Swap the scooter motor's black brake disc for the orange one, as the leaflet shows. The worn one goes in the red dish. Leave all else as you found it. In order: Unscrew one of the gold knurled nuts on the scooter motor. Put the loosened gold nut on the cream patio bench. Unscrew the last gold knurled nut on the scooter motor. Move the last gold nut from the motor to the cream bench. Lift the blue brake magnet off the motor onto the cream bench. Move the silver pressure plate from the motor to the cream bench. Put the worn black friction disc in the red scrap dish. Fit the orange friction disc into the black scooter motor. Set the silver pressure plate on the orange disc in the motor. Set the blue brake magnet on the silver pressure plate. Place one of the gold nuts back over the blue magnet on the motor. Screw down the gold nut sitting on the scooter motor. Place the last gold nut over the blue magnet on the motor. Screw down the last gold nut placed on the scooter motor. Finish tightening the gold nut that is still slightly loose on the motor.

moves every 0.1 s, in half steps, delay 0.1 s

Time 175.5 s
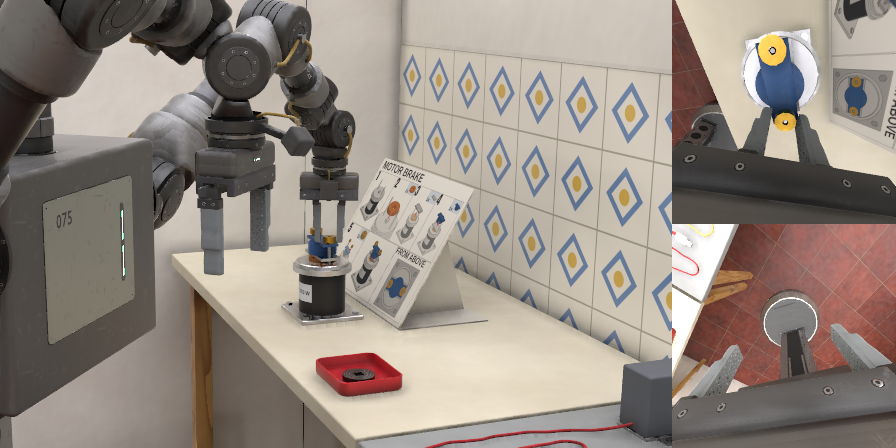C511 R473570548500600500465500406110e447493489 L499612760500600500598500518031e476511703

L500500500500386500500e498500500
L500500500500386500500e500500500
L500498500500394500481e502500498
L500498498500434500500
L500500498
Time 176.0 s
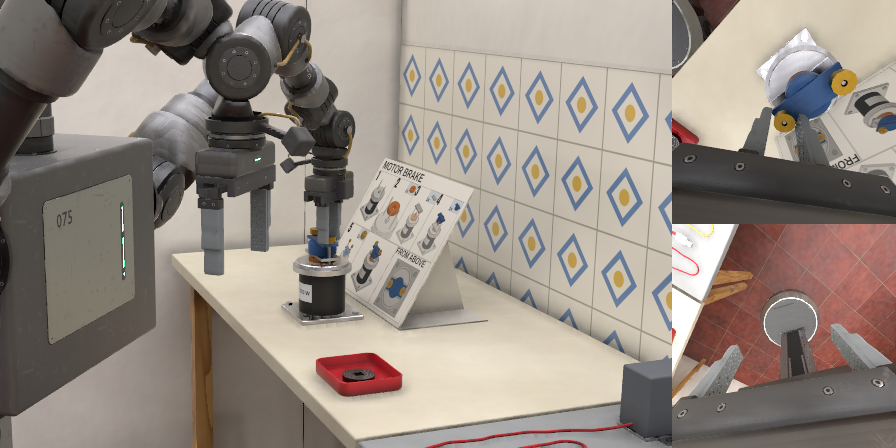C511 R473571548500600500465500406110e447493489 L499612760500600500537500593028e476511703

hold
L500500498500508500500
L500500498500550500500
L500500498500594500500
L498500498500614500500
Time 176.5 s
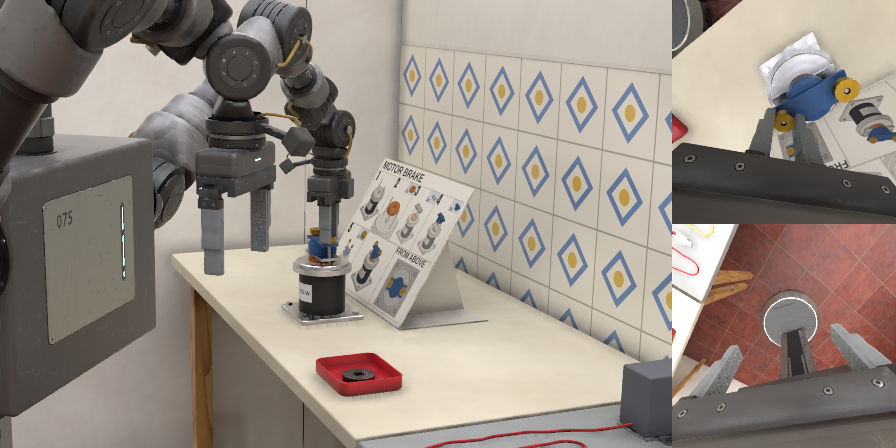C511 R473570548500600500465500406110e447493489 L499612760500600500555500583023e478512702

L498500498500618500500
L498500498500618500500
L498500498500618500500
L498500498500618500500
L498500498500618500500
